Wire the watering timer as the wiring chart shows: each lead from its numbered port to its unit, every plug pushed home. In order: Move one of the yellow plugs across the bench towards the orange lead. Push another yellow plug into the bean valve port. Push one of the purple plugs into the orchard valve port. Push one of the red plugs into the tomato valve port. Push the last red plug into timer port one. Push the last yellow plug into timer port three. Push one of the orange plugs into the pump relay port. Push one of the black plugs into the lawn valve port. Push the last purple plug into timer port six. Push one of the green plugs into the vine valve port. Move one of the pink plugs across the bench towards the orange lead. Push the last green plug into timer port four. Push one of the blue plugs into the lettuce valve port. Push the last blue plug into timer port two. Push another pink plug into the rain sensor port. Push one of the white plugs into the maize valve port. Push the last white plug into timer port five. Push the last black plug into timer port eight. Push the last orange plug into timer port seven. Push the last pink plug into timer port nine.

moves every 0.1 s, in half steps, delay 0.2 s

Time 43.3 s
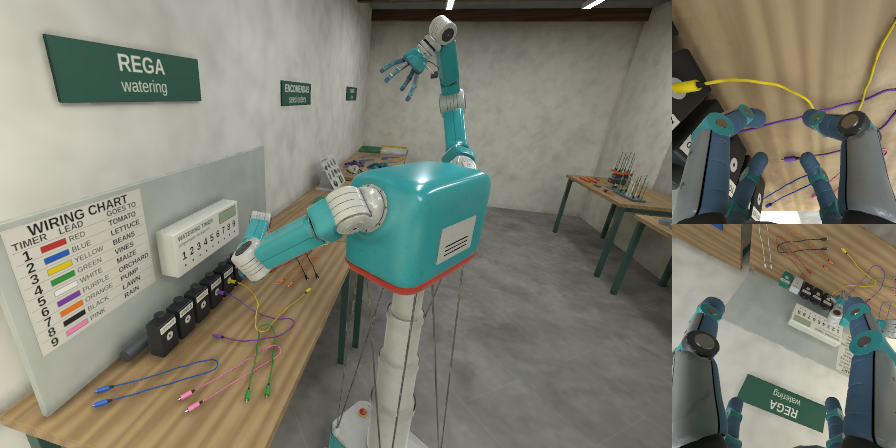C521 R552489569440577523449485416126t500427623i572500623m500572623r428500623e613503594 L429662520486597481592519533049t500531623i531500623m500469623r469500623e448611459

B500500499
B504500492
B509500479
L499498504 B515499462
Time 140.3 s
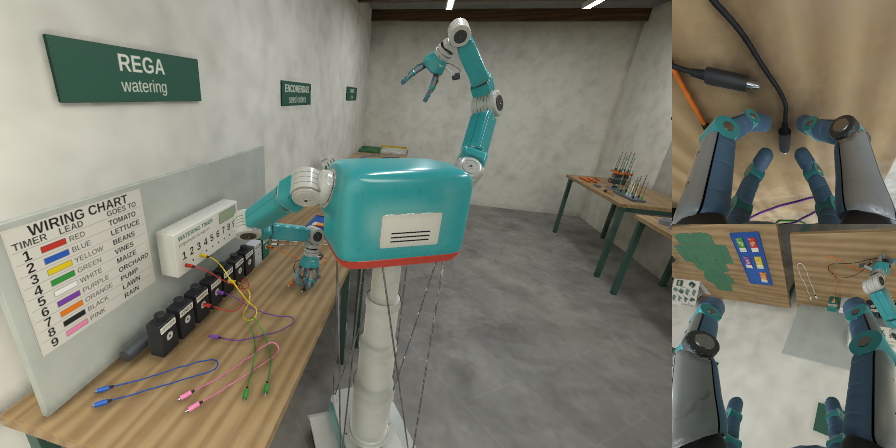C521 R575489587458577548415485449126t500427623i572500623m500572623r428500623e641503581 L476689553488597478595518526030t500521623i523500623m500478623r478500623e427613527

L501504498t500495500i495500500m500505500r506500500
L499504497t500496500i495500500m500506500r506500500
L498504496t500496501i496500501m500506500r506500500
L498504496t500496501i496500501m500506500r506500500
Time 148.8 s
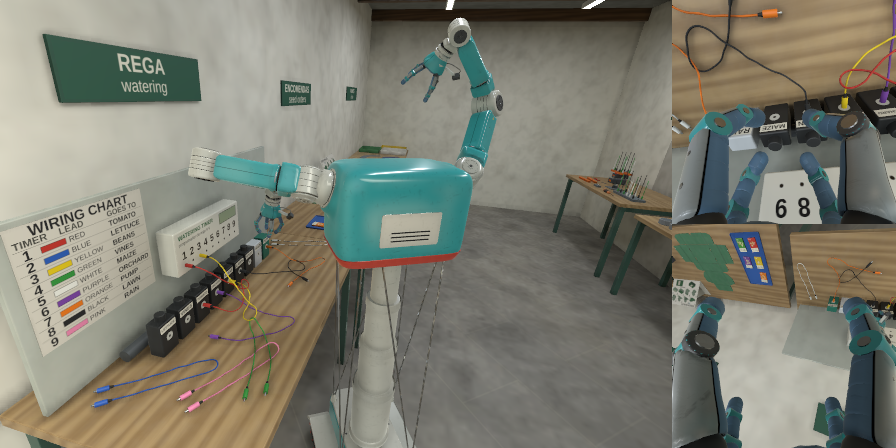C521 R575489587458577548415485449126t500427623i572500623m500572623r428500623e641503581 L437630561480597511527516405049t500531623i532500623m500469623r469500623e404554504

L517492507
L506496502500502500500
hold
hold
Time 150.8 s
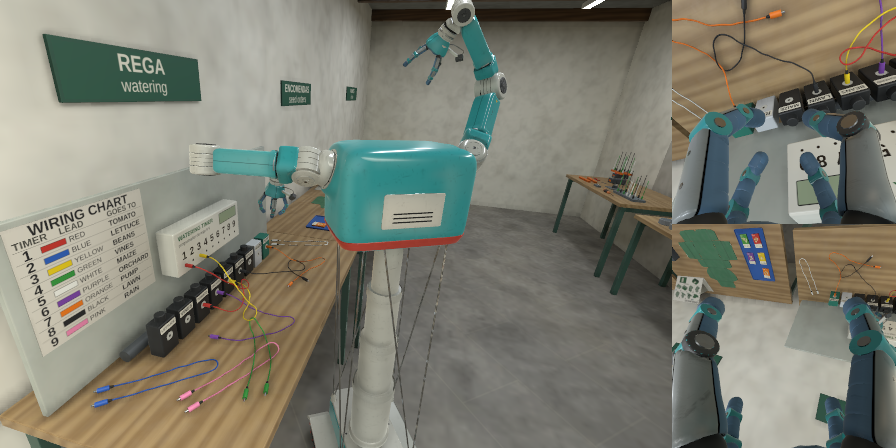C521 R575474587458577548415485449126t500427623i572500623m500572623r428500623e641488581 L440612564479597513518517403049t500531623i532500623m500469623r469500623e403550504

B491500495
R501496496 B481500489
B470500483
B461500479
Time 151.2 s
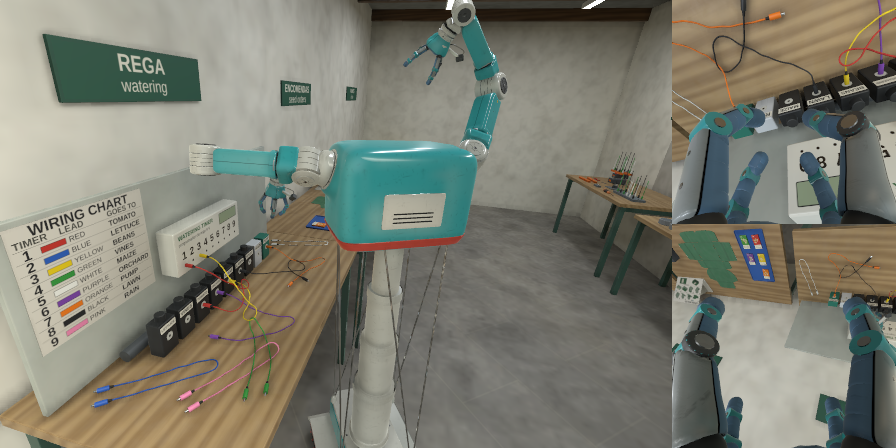C521 R577475585458577548415485450126t500427623i572500623m500572623r428500623e643488576 L441612562480597513517516403049t500531623i532500623m500469623r469500623e404550502

B453500473
B445500468
L502498501 B439500464
B435500459
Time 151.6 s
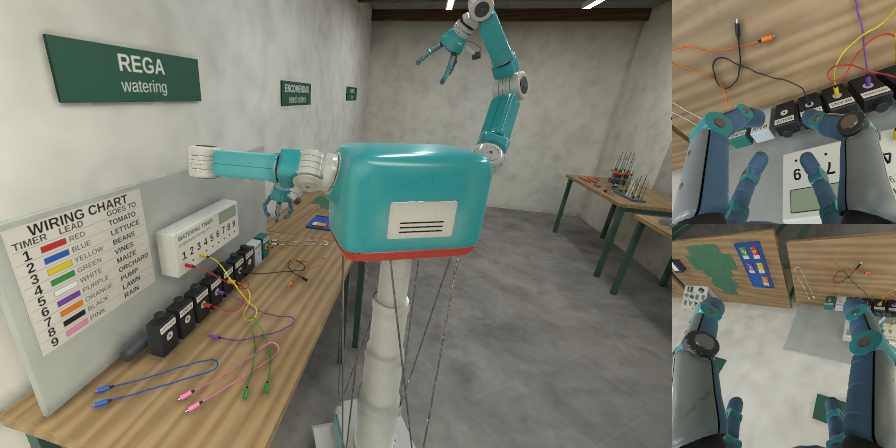C521 R587474559461577551412485456126t500427623i572500623m500572623r428500623e651488551 L450612546481597514510517402049t500531623i532500623m500469623r469500623e408550491

B433500456
R502496494 B432499453
R501498498 B432500450
B434500446
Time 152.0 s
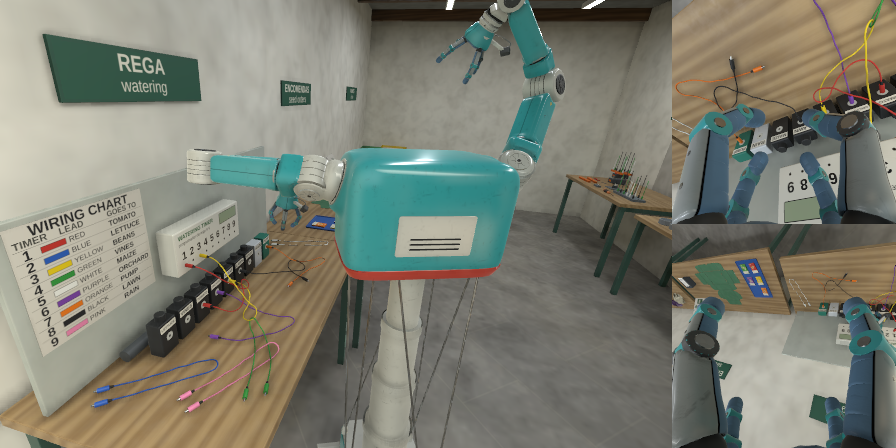C521 R596474530465577554409485462126t500427623i572500623m500572623r428500623e660488515 L459612528482597516503517401049t500531623i532500623m500469623r469500623e413551475

B438501448
B444501452
B451500457
B459500461
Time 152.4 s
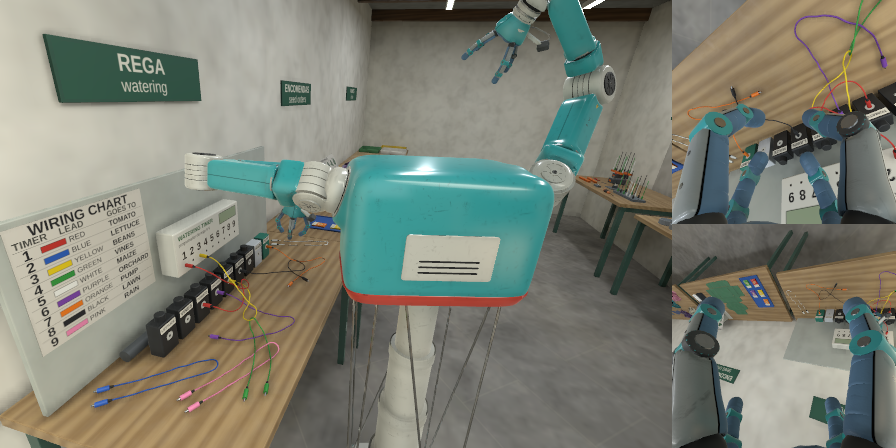C521 R604474500470577557405485471126t500427623i572500623m500572623r428500623e667488479 L468612511483597518494517402049t500531623i532500623m500469623r469500623e417551462

B467500465
B477500472
L499498502 B489500479
R498498506 B499500490
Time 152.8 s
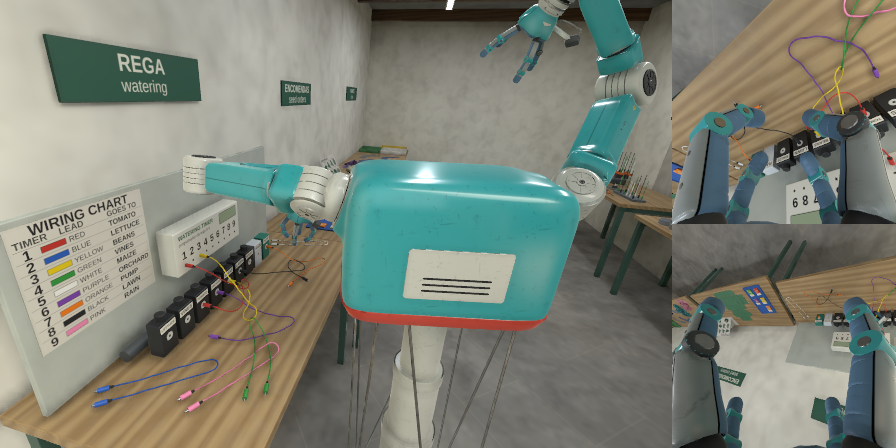C521 R609474482474577559404485477126t500427623i572500623m500572623r428500623e670488458 L473612502484597519487517402049t500531623i532500623m500469623r469500623e419551457

L499498504 B506500507
B511501523
R496496502 L497498501 B517501541
B523503555
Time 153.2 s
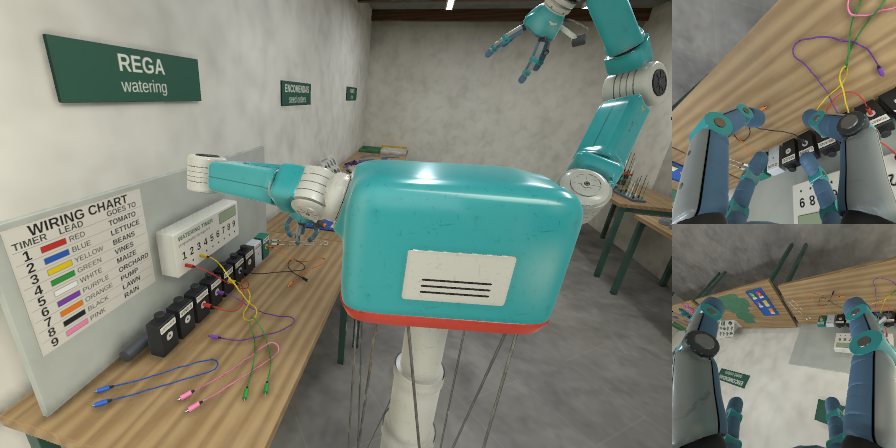C521 R608475487473577558404485476126t500427623i572500623m500572623r428500623e670488460 L472612504484597518489517402049t500531623i532500623m500469623r469500623e420550458

L498498499501498498500 B528504565
R496500509 B532505571
B535505576
B537506578
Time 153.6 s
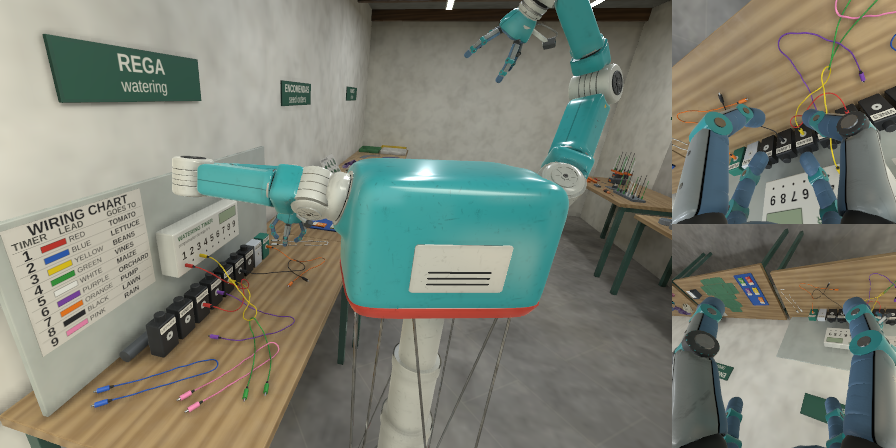C521 R596474504465577554409485461126t500427623i572500623m500572623r428500623e661488489 L459612499482597516505517402049t500531623i532500623m500469623r469500623e414550445

B538509572
B538511565
B537511558
B535513553
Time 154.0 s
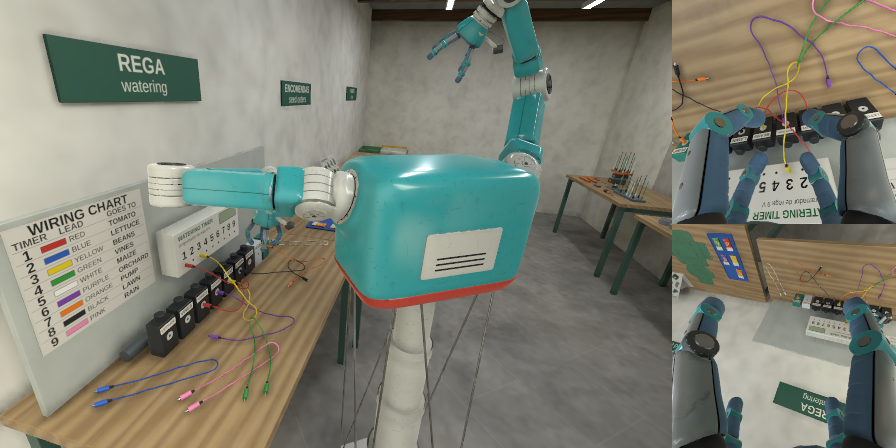C521 R573474527452577542422485439126t500427623i572500623m500572623r428500623e639488529 L442612487478597511530517406049t500531623i532500623m500469623r469500623e413550423

B533515546
B531517537
B527518530
L497498501 B522519521
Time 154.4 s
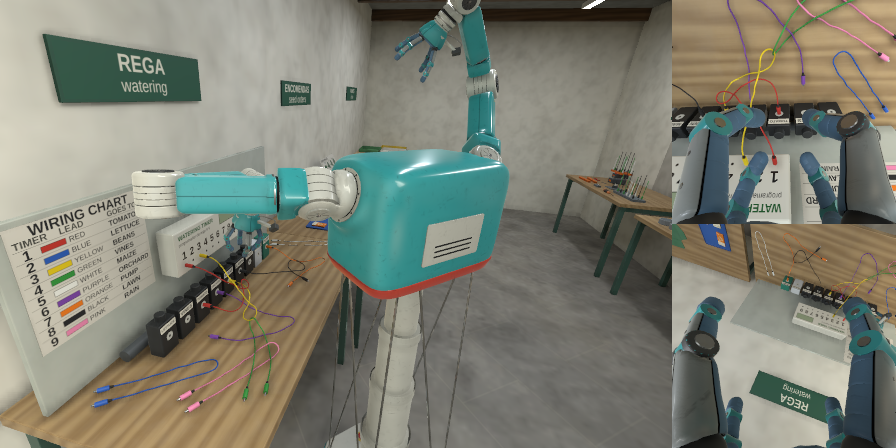C521 R552474542444577532436485425126t500427623i572500623m500572623r428500623e616488557 L431612476476597506548517414049t500531623i532500623m500469623r469500623e415550408

B516520510
R509494494 B510521497
L505496496500502500500
L504496498
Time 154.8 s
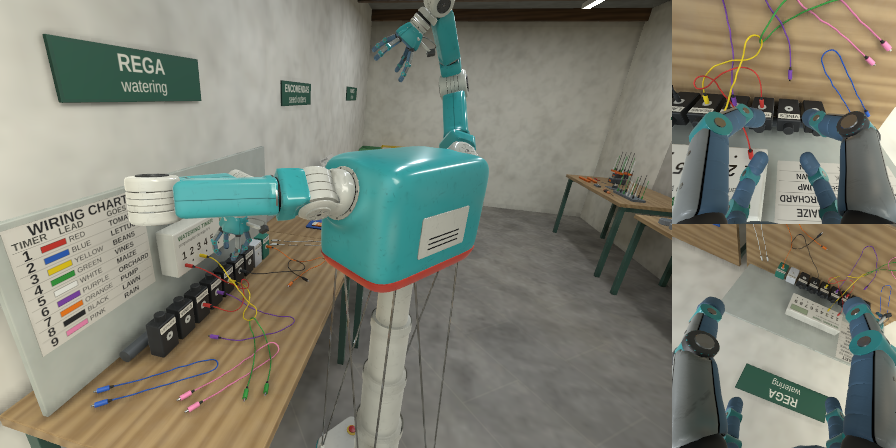C521 R540474549442577527443485419126t500427623i572500623m500572623r428500623e603488569 L426612472476597504556517419049t500531623i532500623m500469623r469500623e417550402

hold
hold
hold
R501498498
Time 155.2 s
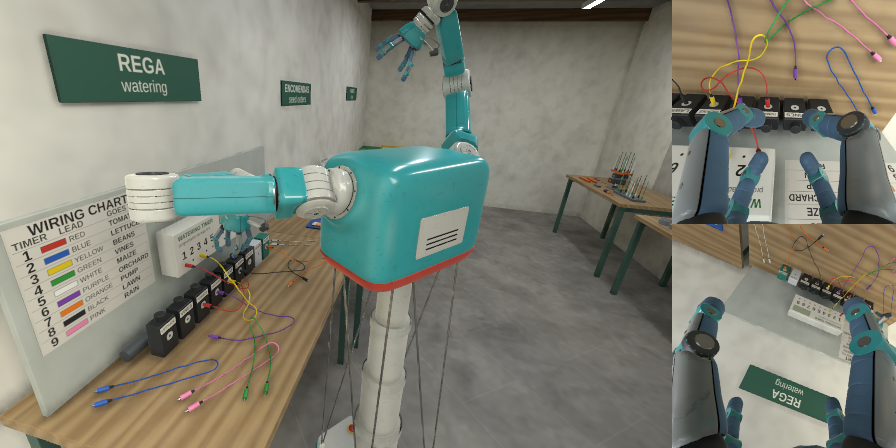C521 R543474548443577529441485421126t500427623i572500623m500572623r428500623e606488567 L426612476476597505553517417049t500531623i532500623m500469623r469500623e414550406

hold
hold
hold
hold
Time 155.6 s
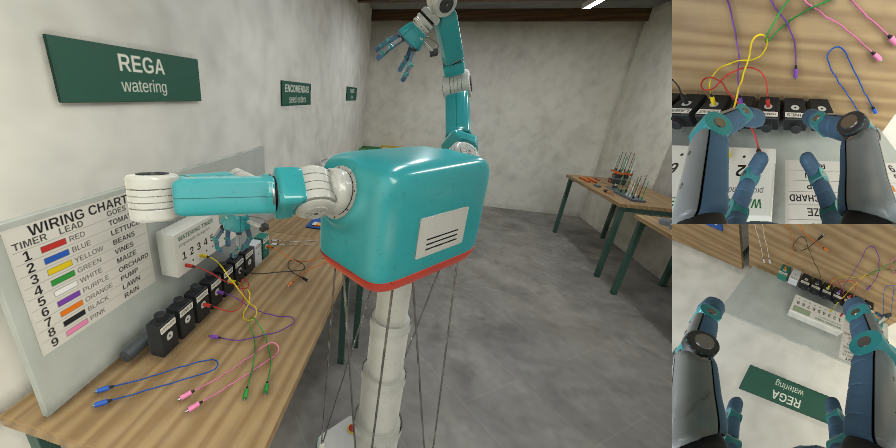C521 R543474548443577529441485421126t500427623i572500623m500572623r428500623e606488567 L426612476477597505553517417049t500531623i532500623m500469623r469500623e414550406

L484508495500498500500 B500500500
R501498498 L468522491500496500500
L456548488500494500500
L453570484
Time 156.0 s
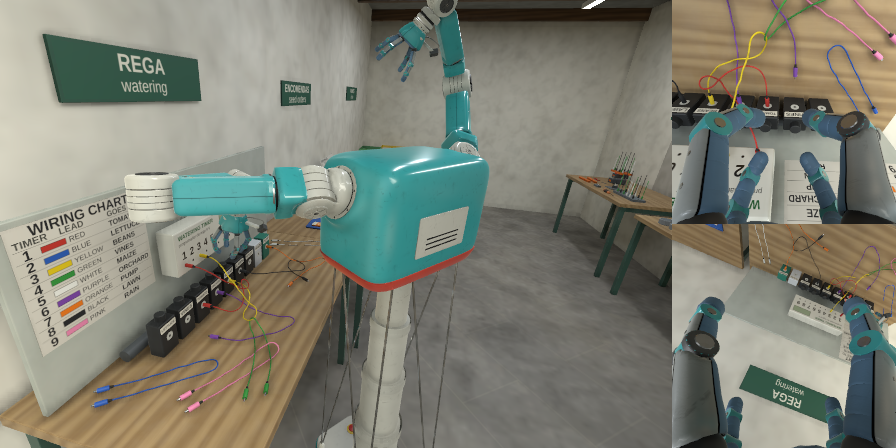C521 R543475548443577529440485421126t500427623i572500623m500572623r428500623e606488567 L423615475477597504554517417049t500531623i532500623m500469623r469500623e415550405

L458596484502496501500
R501496498 L467614488
L480626494499498502500
L491626496
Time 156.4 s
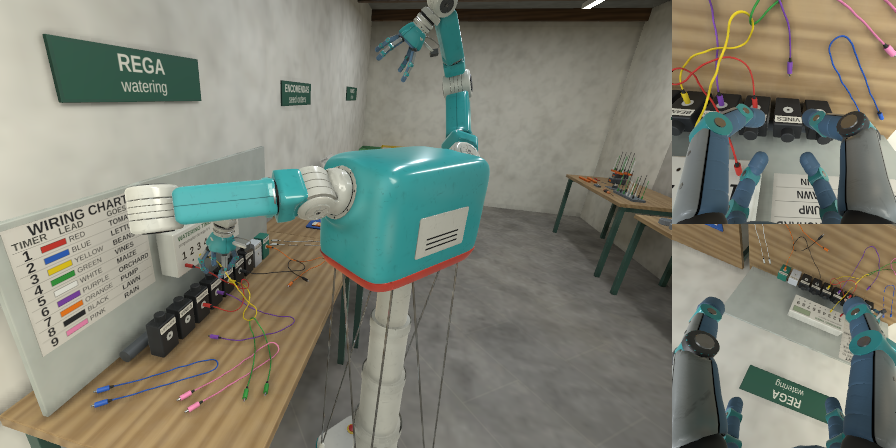C521 R543475548443577529440485421126t500427623i572500623m500572623r428500623e606488567 L414635472476597504556517419049t500531623i532500623m500469623r469500623e416559403

L497622498
L499616497e513568520
L501600498
L501582498
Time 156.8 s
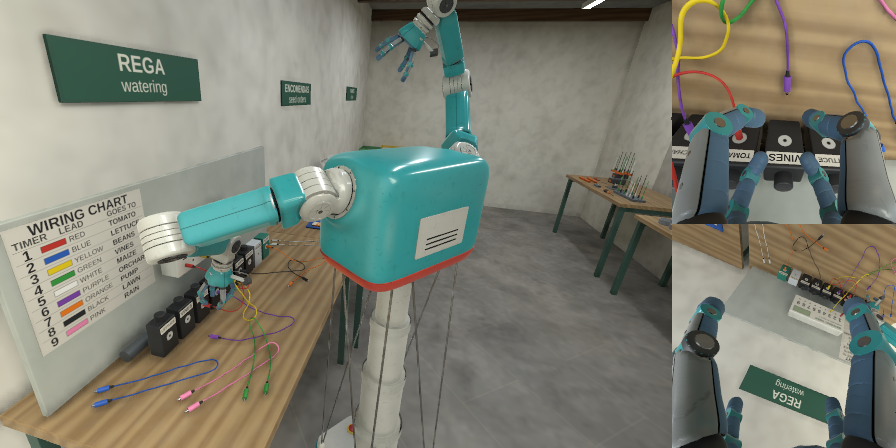C521 R543475548443577529440485421126t500427623i572500623m500572623r428500623e606488567 L412662472476597503557517419049t500531623i532500623m500469623r469500623e418576407

L501562498
L500544500
L501522498
hold
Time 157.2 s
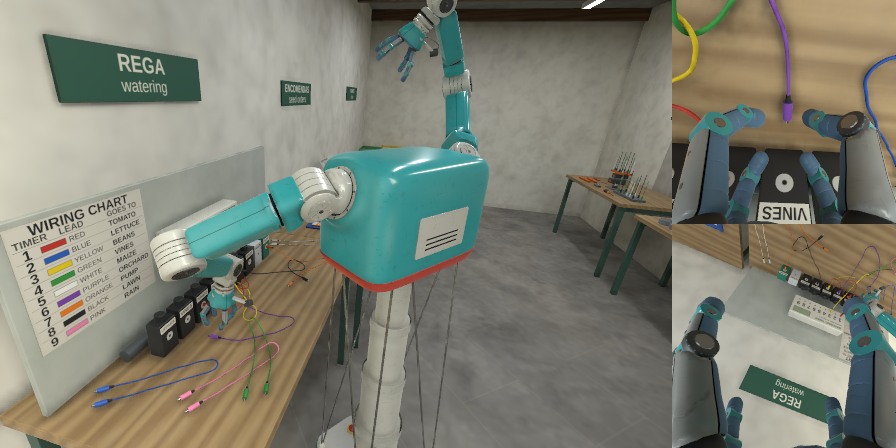C521 R543475548443577529440485421126t500427623i572500623m500572623r428500623e606488567 L412678472476597503556517419049t500531623i532500623m500469623r469500623e421585411

hold
hold
hold
hold
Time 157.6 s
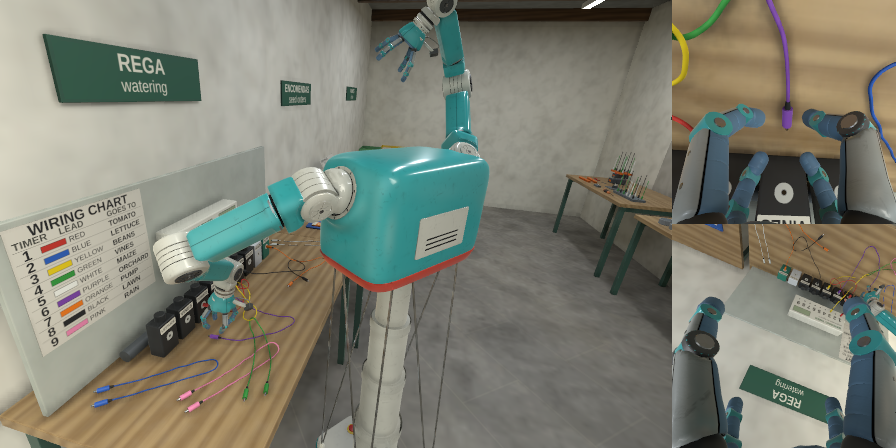C521 R543475548443577529440485421126t500427623i572500623m500572623r428500623e606488567 L412678471476597504556517419049t500531623i532500623m500469623r469500623e421586411

L499496502
hold
hold
L502496501
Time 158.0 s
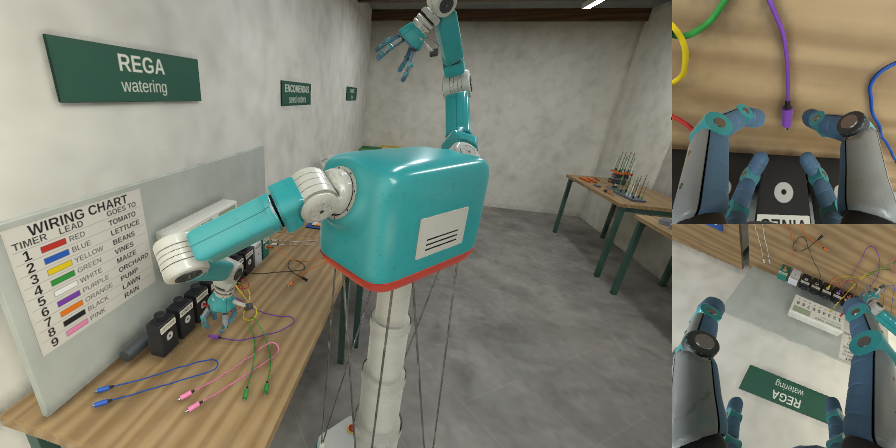C521 R543475548443577529440485421126t500427623i572500623m500572623r428500623e606488567 L412678472476597504557517419049t500531623i532500623m500469623r469500623e421586411

hold
L501500498t500495500i497500501m500505500r504500501
L501518496501502498500i496500501m500506500
L500536493t500494500i496500500m500506500r505500500
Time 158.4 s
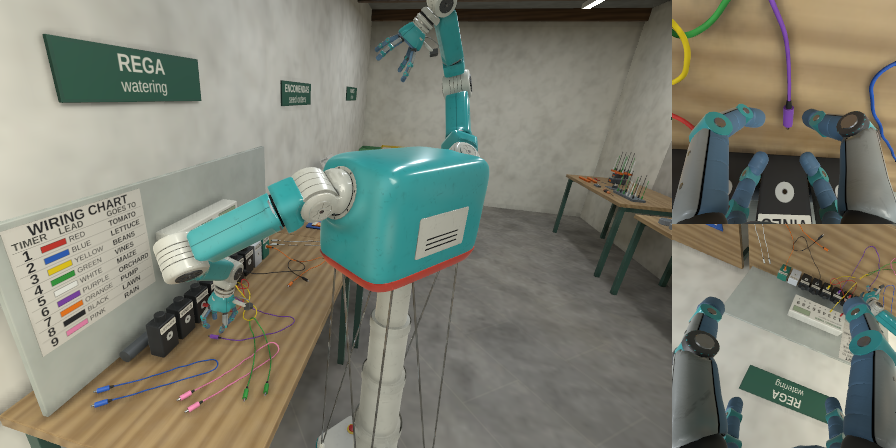C521 R543475548443577529441485421126t500427623i572500623m500572623r428500623e606488567 L412679472476597504556517419045t500529623i531500623m500471624r470500623e421586411

L498542492500502500500t500494500i494500500m500506500r506500500
L499538494t500495500i494500500m500506500r506500500
L499526497t500495500i495500500m500506500r506500500
L501514498t500495500i494500500m500506500r506500500
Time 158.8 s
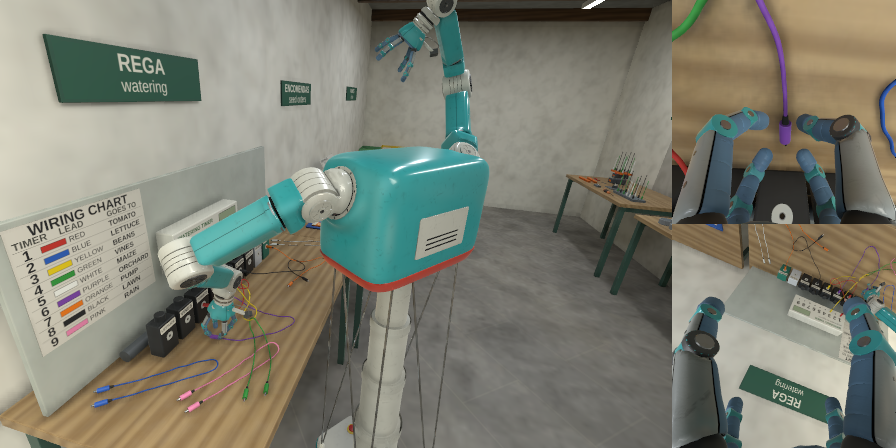C521 R542475548443577529441485421126t500427623i572500623m500572623r428500623e606488567 L411687471477597504555517419033t500523623i525500623m500477624r475500624e424591412

L501506498t500495500i494500500m500506500r506500500
L500502500t500494500i494500500m500506500r506500500
L498502499t500495500i494500500m500506500r506500500
L498504499t500495500i495500500m500507499r507500499
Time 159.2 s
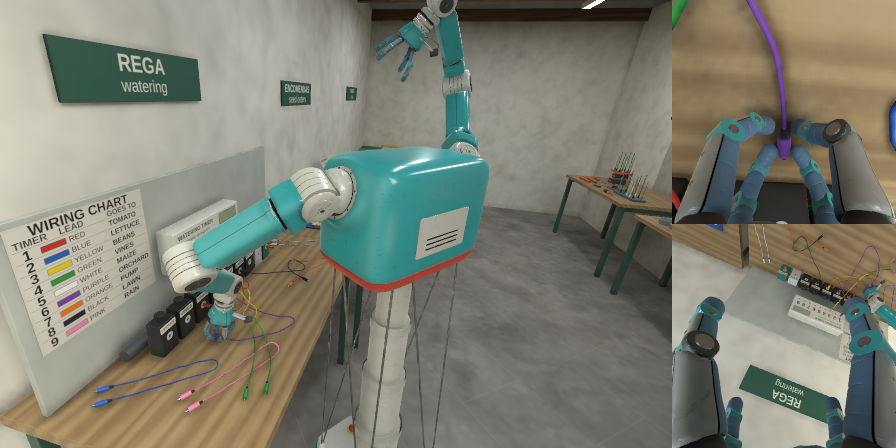C521 R543474548443577529441485421126t500427623i572500623m500572623r428500623e606488567 L411689471476597504555517419018t500515623i518500623m500484624r483500624e424592413

Lt500495500i495500500m500507499r507500499
L501504498t500501500i495500500m500501499r501500499
Li495500500
hold
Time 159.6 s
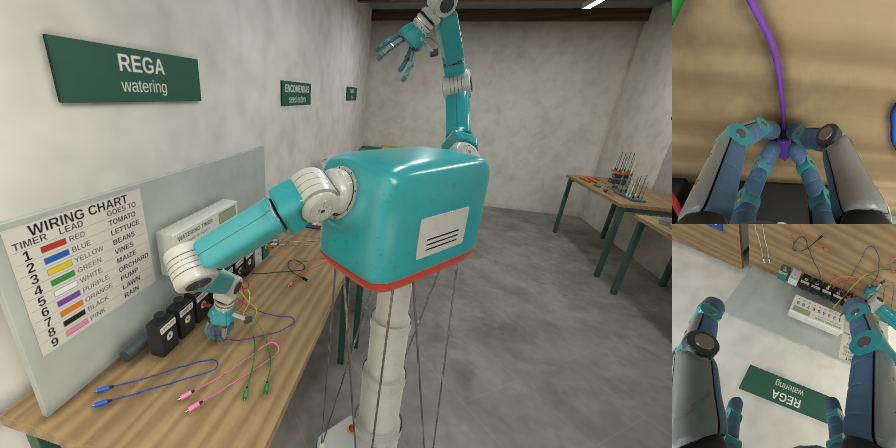C521 R543475548443577529441485421126t500427623i572500623m500572623r428500623e606488567 L411690471476597504555517419013t500512623i512500623m500486624r485500624e424592413

Lt500493497i491500495m500514494r513500494
Lt500491497i490500494m500515494r515500494
L499504497t500491496i489500493m500515493r516500493
Lt500491496i488500493m500516492r517500492
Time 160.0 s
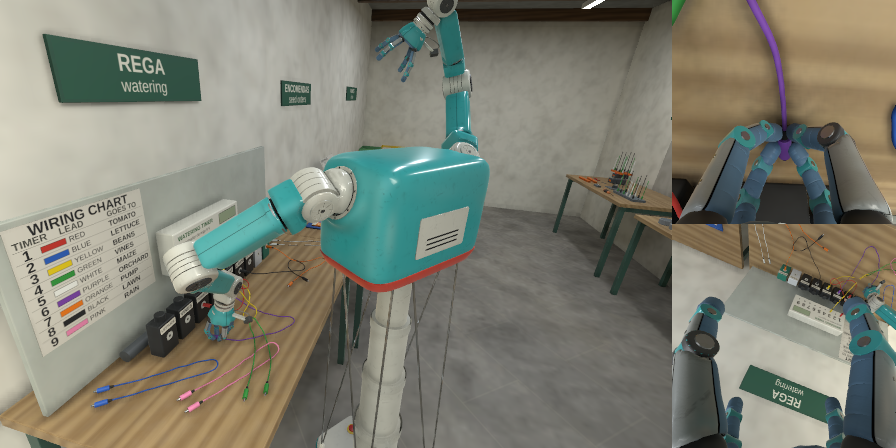C521 R543475548443577529441485421126t500427623i572500623m500572623r428500623e606488567 L411690471476597504555517419010t500511623i510500622m500487624r485500624e425592413

Lt500490495i487500493m500517491r518500491
Li486500492m500519490r519500490
Lt500489494i485500491m500520489r520500489
Lt500488494i484500490m500521488r521500488
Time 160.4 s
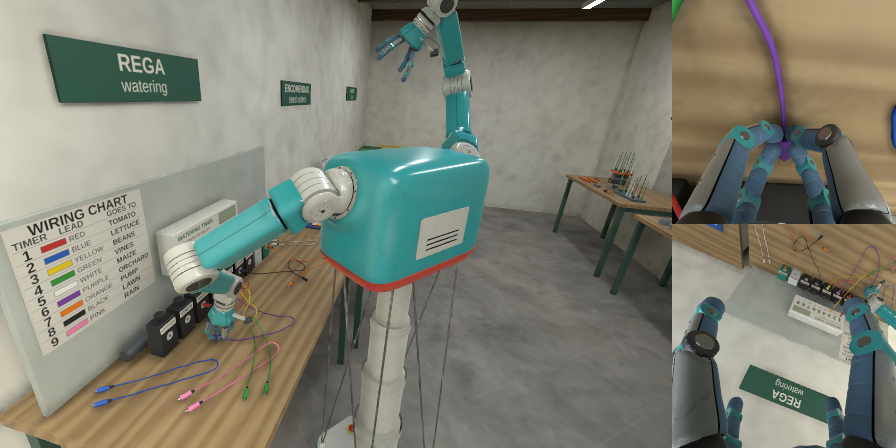C521 R543475548443577529441485421126t500427623i572500623m500572623r428500623e606488567 L411690471476597504555517419010t500510622i510500622m500487624r486500624e425592413

L501502498t500487493i483500489m500522487r522500487
L501492498t500487492i482500488m500523486r523500486
L501480498t500486491i481500487m500525484r525500484
L500466500t500485491i480500487m500526483r526500484
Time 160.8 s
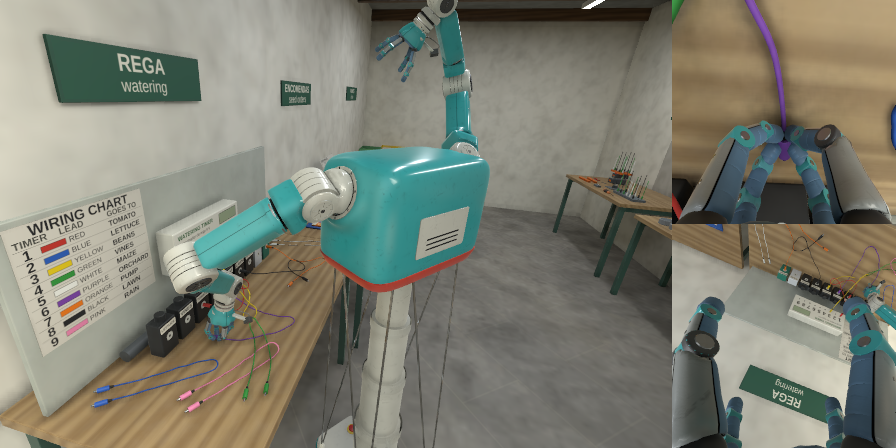C521 R543475548443577529441485421126t500427623i572500623m500572623r428500623e606488567 L411689470476597504555517418009t500510622i509500622m500487624r486500624e424592412

L500460500t500487492i480500486m500527482r527500483
L500466500
L498476499
L500486500
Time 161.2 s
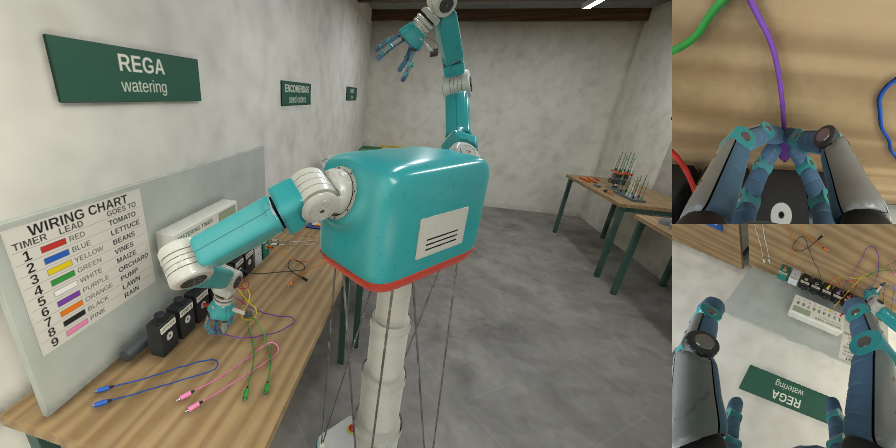C521 R543474548443577529441485421126t500427623i572500623m500572623r428500623e606488567 L411683470476597504555517419007t500507621i508500621m500487624r486500624e423588411

hold
hold
hold
hold
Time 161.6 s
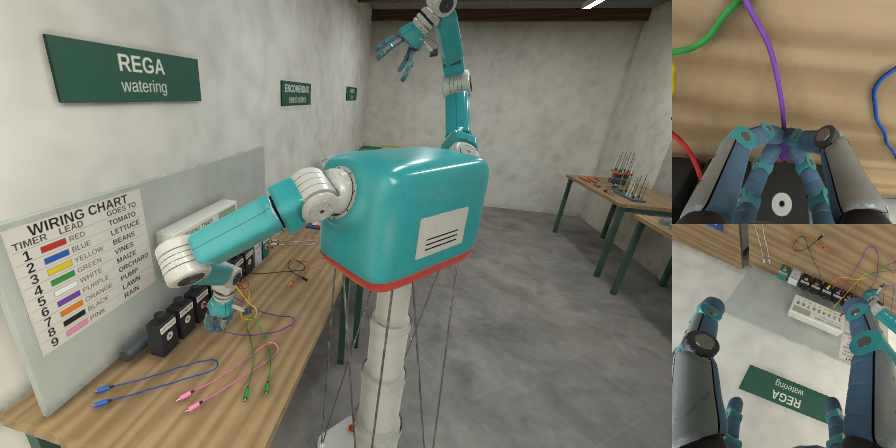C521 R542475548443577529441485421126t500427623i572500623m500572623r428500623e606488567 L411682471476597504555517419007t500507621i508500621m500487624r487500624e422588410

hold
L501498498
hold
L501498498
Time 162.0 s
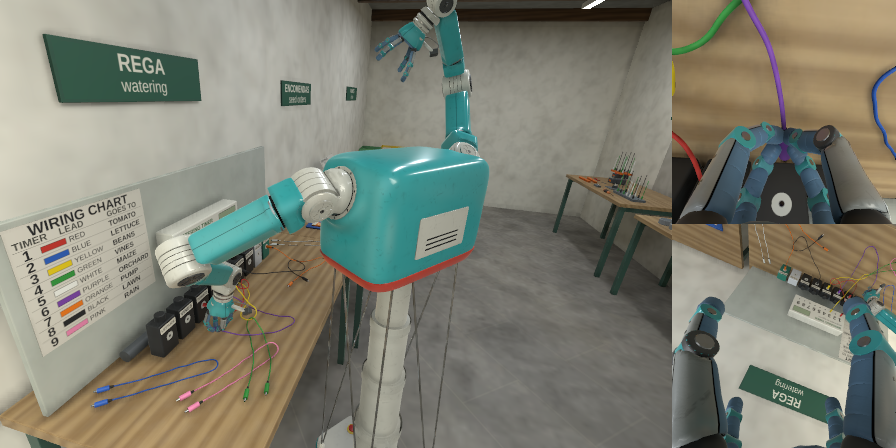C521 R542475548443577529441485421126t500427623i572500623m500572623r428500623e606488567 L411682470476597504555517419007t500507621i508500621m500487624r487500624e422588410

hold
hold
L501474498
L500448500
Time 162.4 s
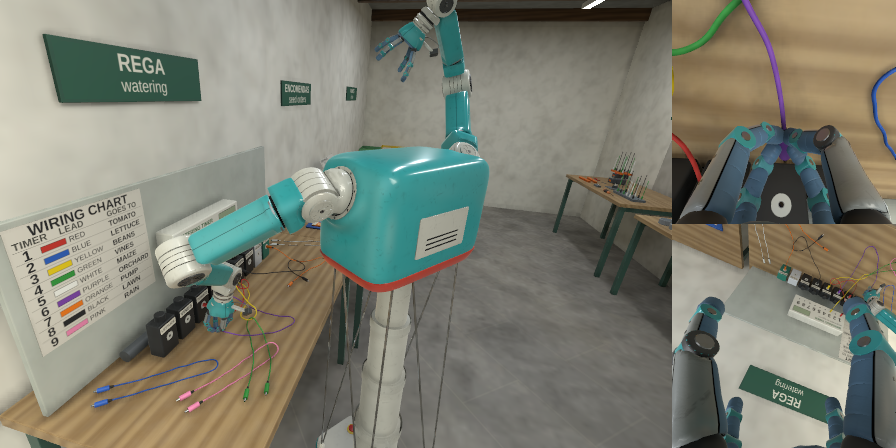C521 R542475548443577529441485421126t500427623i572500623m500572623r428500623e606488567 L411681470476597504555517419006t500507621i508500622m500487624r487500624e422588410

L499420502
L499402504
L501382510
L503370517t500486491i477500483m500530479r528500480e478424493
